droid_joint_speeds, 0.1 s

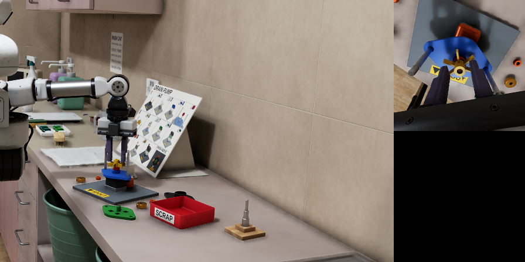R joints -86 105 78 110 72 96 -77, 635 215 1023, 1 0 -100, 77 -64 1, 32. Torso joints 615. Base. Camera -60 -1390 1434, 51 84 -18, 86 -51 6

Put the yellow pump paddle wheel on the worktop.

[0.00, 0.00, 0.00, 0.00, 0.00, 0.00, 0.00, 1.00, 0.000, 0.000, 0.000, 0.00]
